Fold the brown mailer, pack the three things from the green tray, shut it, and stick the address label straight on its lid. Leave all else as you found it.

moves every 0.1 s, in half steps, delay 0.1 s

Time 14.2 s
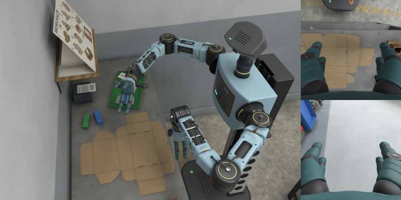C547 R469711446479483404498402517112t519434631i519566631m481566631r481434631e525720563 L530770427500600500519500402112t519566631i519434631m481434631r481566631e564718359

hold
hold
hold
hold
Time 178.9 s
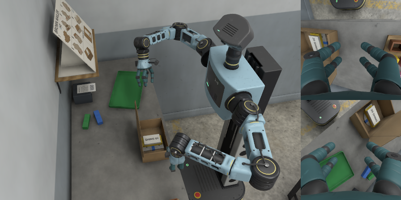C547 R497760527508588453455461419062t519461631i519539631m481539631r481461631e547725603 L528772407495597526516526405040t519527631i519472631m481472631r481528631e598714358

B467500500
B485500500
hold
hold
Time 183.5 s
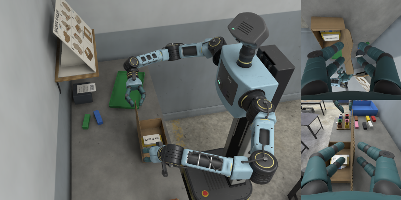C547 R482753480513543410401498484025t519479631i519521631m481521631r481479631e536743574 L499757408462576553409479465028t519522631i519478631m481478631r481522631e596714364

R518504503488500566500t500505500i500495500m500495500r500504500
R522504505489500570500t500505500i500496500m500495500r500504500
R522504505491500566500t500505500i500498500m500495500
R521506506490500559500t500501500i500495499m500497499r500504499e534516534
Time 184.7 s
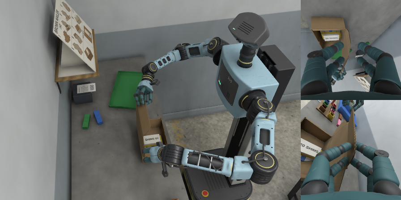C547 R489756481479523405445417492002t519494628i519512631m481504627r481488631e554755588 L499757408462576553409479465028t519522631i519478631m481478631r481522631e595714364

R510518505492500552500m500497499
R508520503492500552500
R507520505492500552500
R505520503492500552500
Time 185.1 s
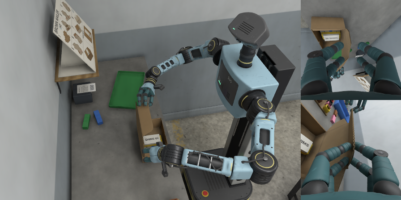C547 R490759481475513404468405495001t519494628i519511630m481505627r481489631e559760587 L499757408462576553409479465028t519522631i519478631m481478631r481522631e595714364

R505520503492500549500
R503520503492500549500
R503520503490500550500
R500520503492500552500
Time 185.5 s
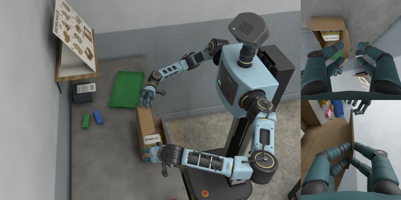C547 R491761481473502404496400499000t519494628i519510630m481505627r481489630e566769581 L499757408462576553409479465028t519522631i519478631m481478631r481522631e595714364

R500520503492500552500e530540446
R498520501492502549500e523532446
R500514503493502535500
R500508503i500489495m500496498
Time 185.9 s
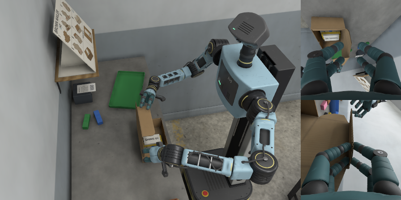C547 R491764481474489404525403504000t519493628i519509630m481505627r481490630e571776573 L499757407462576553409479465028t519522631i519478631m481478631r481522631e595714364

Rr500512495
Rr500511495
hold
Rm500495498
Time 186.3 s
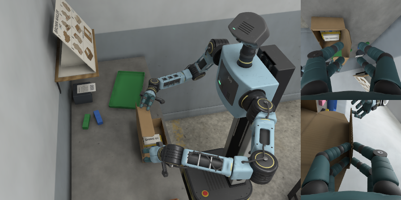C547 R491765481475486404532406506000t519493628i519509630m481506627r481490630e572777570 L499757408462576553409479465028t519522631i519478631m481478631r481522631e595714364

R501498504502500496500i500495498m500497499r500506498
R503496503502500490500i500501500m500499500r500500501
R503492503504500480500t500498500i500502500m500502500r500498500
R503490503505500472500t500495500i500504499m500504500r500496499
R504490507504498473500t500490501i500509499m500511501r500489499
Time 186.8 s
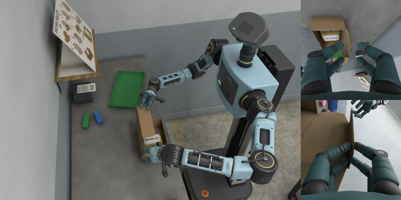C547 R491764481474489404526403504004t519492628i519513631m481508628r481489631e571776573 L499757408462576553409479465028t519522631i519478631m481478631r481522631e595714364

R507494518t500489502i500509499m500514502r500490500
R510498533501500492500t500491503i500508500
R513502546t500494502m500506502
R518502558
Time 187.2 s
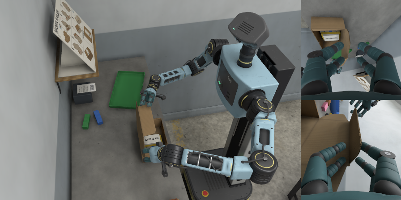C547 R492764483473493404516401503026t519482630i519524631m481519630r481480631e572774576 L499757407462576553409479465028t519522631i519478631m481478631r481522631e595714364

R520502567i500499500m500501501
R519502571504496507500i500498499e526486536
R513500565510492515500i500497500
R507496554521486527500i500497500
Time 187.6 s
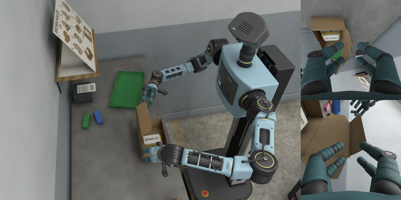C547 R494764493473493404516401502030t519479631i519525631m481522631r481479631e577773582 L499757408462576553409479465028t519522631i519478631m481478631r481522631e595714364

R500494543531480539500
R495488534537476550500
R491486526541474554500i500499500
R490486525541474554500
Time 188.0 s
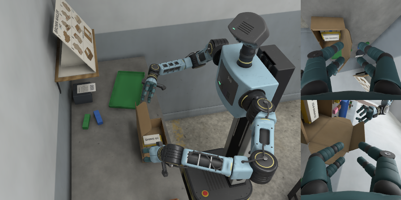C547 R495764501483504402535407490028t519479631i519523631m481522631r481479631e574768587 L499757408462576553409479465028t519522631i519478631m481478631r481522631e595714364

R490486522544474555500
R490486522544474555500
R490486522544474555500
R490486522544474555500e456454514
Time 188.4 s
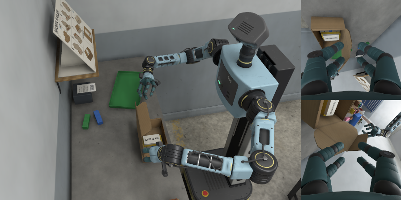C547 R493762505494527404567430476027t519479631i519522631m481522631r481479631e564760590 L499757408462576553409479465028t519522631i519478631m481478631r481522631e595714364

R491486521544474555500
R491486521542474556500
R491486521544474555500
R491486521544474555500
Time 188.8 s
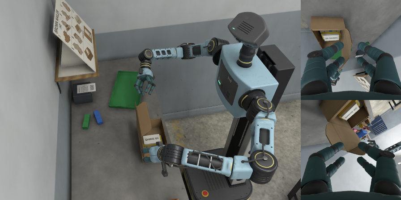C547 R491761508496546411586457474027t519479631i519522631m481522631r481479631e559755592 L499757408462576553409479465028t519522631i519478631m481478631r481522631e595714364

R493486519544474555500
R492486518541474554500
R487486516541474554500
R480488507539476548500
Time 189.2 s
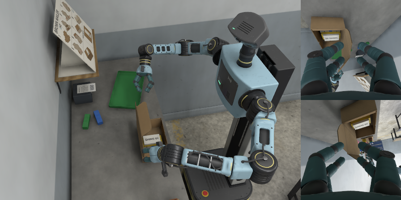C547 R489759512490567426598497483027t519479631i519522631m481522631r481479631e554748593 L499757408462576553409479465028t519522631i519478631m481478631r481522631e596714364

R464490494531482539500
R460492487522488526500
hold
R488496495505498506500
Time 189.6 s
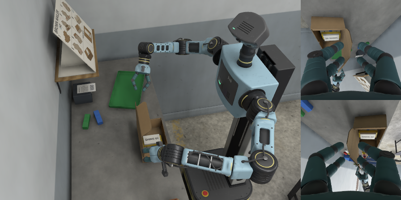C547 R483758512482575437598519495027t519479631i519522631m481522631r481479631e549746589 L499757408462576553409479465028t519522631i519478631m481478631r481522631e595714364

hold
hold
hold
R502516477498500501500 L494516524
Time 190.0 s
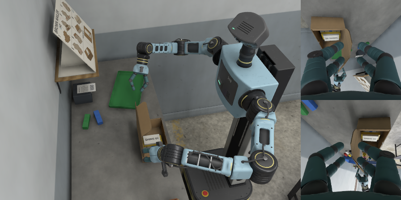C547 R482757511481576438598521496027t519479631i519522631m481522631r481479631e548746589 L499757408462576553409479465028t519522631i519478631m481478631r481522631e596714364

R501532452 L485532544
R499544435500500503500 L480544562500500503500
R498546433500500503500 L478546564
R499544440 L480546557
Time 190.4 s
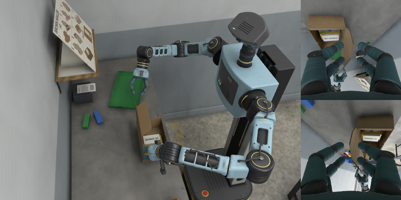C547 R482763504481576438598522496027t519479631i519522631m481522631r481479631e546750584 L496762414462576553409478465028t519522631i519478631m481478631r481522631e591715365

R500540450 L481540548
R496538459 L483538538
R494534468498500501500 L485534531
R496524480 L490524519498500501500
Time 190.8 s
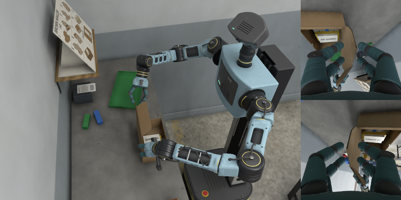C547 R481770496480576438597522496027t519479631i519522631m481522631r481479631e545753579 L493769422461575553409478465028t519522631i519478631m481478631r481522631e585717367

R499512490 L495512510
hold
hold
hold
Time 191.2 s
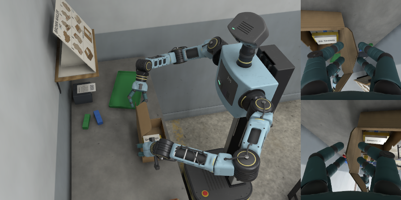C547 R480772493480575437597522496027t519479631i519522631m481522631r481479631e545753578 L492772424461575553409477465028t519522631i519478631m481478631r481522631e584718368

hold
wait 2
L503496503
hold
hold
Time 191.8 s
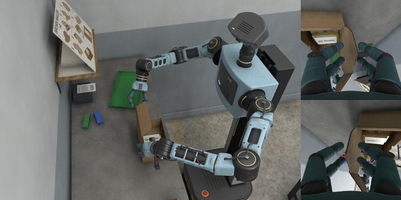C547 R481772493480575437597522496027t519479631i519522631m481522631r481479631e545753578 L492772424461575553409477465028t519522631i519478631m481478631r481522631e584718368

hold
R508498501500516494500t500504500i500496500m500495500r500504500 L510498502503484495500t500495500i500505500m500506500r500494500
R516498500500532487500 L515500505507468489500e510486494
R523498499499544483500t500504500i500496500m500495500e504500505 L521498509510456484500t500495500i500505500e513480494
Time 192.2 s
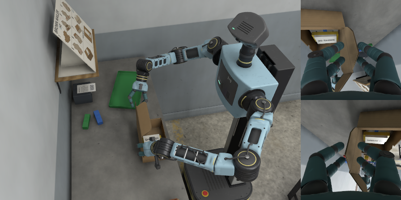C547 R481772494478576438597521492024t519480631i519521631m481520631r481480631e545754579 L492772424460576552410479462024t519520631i519480631m481480631r481520631e585718368

R526498496494548481500t500504500i500496500m500495500r500504500e510510505 L523498512511452482500t500495500i500505500m500506500r500494500
R525500495493550480500t500504500i500496500m500495500r500504500 L523500515511450482500t500501500i500505500m500506500r500494500
R523500493492550481500t500504500i500496500m500495500r500504500 L521500516513450484500t500501500i500505500m500506500r500494500
R522500492490550482500t500499500i500496500m500495500r500504500 L518500518514450485500i500505500m500506500r500494500
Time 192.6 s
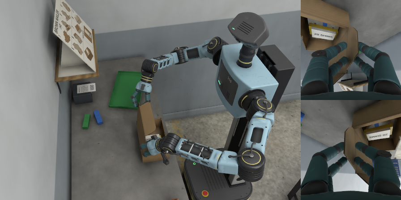C547 R484772493470577443593510465015t519484631i519516631m481514631r481485631e547755580 L495772426454577544423490438016t519518632i519486631m481487631r481513631e587715367

R523500490489550483500i500496500m500501500r500504500 L518500518518450487500i500505500m500506500r500494500
R524500488487550482500i500496501m500501500r500504501 L517498520519450489500i500505500m500501500r500494500
R521500485486550483500i500496500r500504500 L515500521521450490500i500505500
R520500483484550485500t500502499i500495500r500504500 L512500524521450490500i500505500r500499499
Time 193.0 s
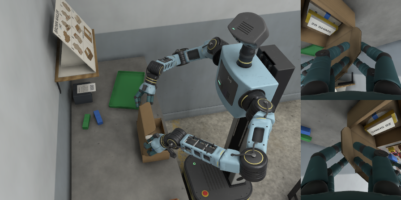C547 R487772491462577448580498440015t519480632i519512631m481514631r481489631e549757579 L498772428448577537443501418014t519521632i519491631m481490632r481508632e589713366

R518500484481550487500i500494500r500505500 L511500525522450492500t500494498i500505498m500510497r500493497
R517500483480550488500t500502499i500495500r500505500 L509498526522450495500t500490496i500510494m500516493r500488493e487500506
R516500481480550488500t500503499i500498499m500497499r500502499 L508498528521450497500t500487495i500513492m500519491r500483491
R515500477479550491500t500507498i500494496m500490496r500507496e514536461 L505498527523450499500i500510494r500482491
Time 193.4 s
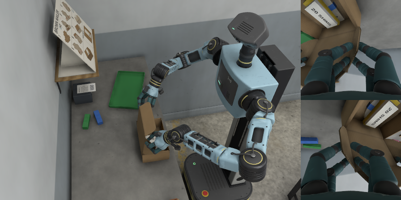C547 R490772489452575453556484418009t519480631i519506631m481514631r481493632e551762575 L499772432441575529472515405000t519516630i519500628m481493631r481507631e588714366

R512500477479550494500t500511497i500489494m500485494r500513493 L504498526523448502500t500493497i500507496m500517491r500483491
R510500475483554496500t500511496i500488493m500485493r500516491 L503500529518446503500t500493498
R512500477487554500500t500507497i500491495r500516491 L502500530512446505500
R520506483489540515500m500489495r500515493 L514506525506460516500m500516492
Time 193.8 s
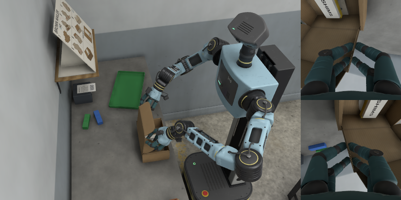C547 R491772485442572462528475408000t519485630i519501628m481508629r481493630e553768567 L499772435433572517502525403000t519515630i519499628m481494631r481508631e584717368

R530514492489522530500t500506498 L525514520500478531500
R540522500491508542500m500490495 L537522516497492542500
R544528502492500546500 L541528515493498548500
R541530502492498546500 L539532514492502549500t500495499i500509495m500515492r500481491e519554497
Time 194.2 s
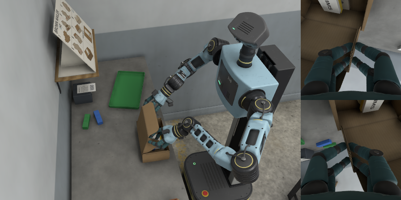C547 R494774485427559466522474406000t519485630i519501628m481507629r481492631e558771569 L503774436420560509508525404000t519514630i519499628m481494631r481508631e584721368

R539534503491498547500 L537534513492502549500
R537536503493496548500 L534536513491504547500
R535540504495494549500 L532538510491506547500
R532542504498492549500 L529542509488508547500
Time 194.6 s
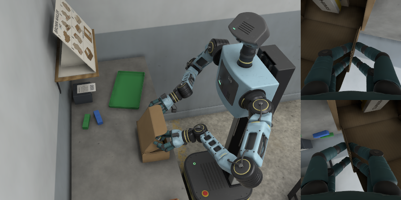C547 R500779486414536464529477407000t519485630i519501628m481507629r481492631e570774576 L508779437407537507501522403000t519514630i519499628m481494631r481509631e588730368

R529544504498490549500 L528544508486510549500
R527546504499490548500 L525546508485508547500
R524546503501490547500 L522544507486508546500
R517536501500492534500t500505499i500491495r500516492 L516534507489506533500
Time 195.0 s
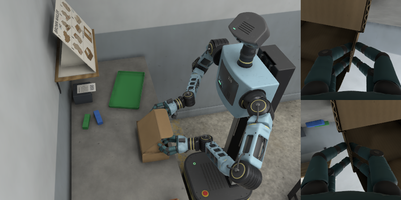C547 R504786487409508460539486409000t519486629i519502628m481507629r481492631e582775580 L513786438401508509492514401000t519514630i519499628m481494631r481509631e589742371

Rt500504499i500490494
hold
hold
hold
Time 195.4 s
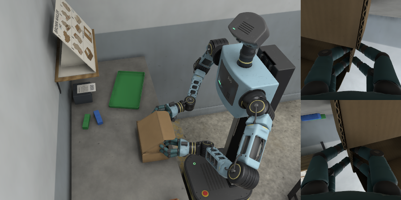C547 R505788487409500458541488410000t519486630i519502628m481507629r481492631e583775580 L514788438401500511489511401000t519514630i519499628m481494631r481509632e589744372

Li500510494m500514492r500480489
L503500503494504500500t500498499i500505497m500507496r500489495e496492498
Ri500489494 L507500499492508499500t500499500i500499500m500500501r500500501
L510500499489510499500t500502500i500498500m500498500r500502500
L510498499t500504500i500496500m500496500r500503500
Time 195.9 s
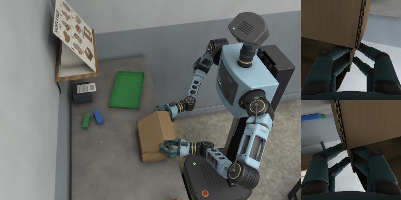C547 R505788487409500458541488410000t519486630i519502628m481507629r481492631e584775580 L514788438401501514486508401003t519516630i519497629m481493631r481512633e589743372

L509498498t500511500i500484501m500483499r500513498
L510498497t500522500i500471502m500473500r500526497
L512498495t500516501i500474502m500477500r500522498
Rr500517491 L516498497t500507500r500512499
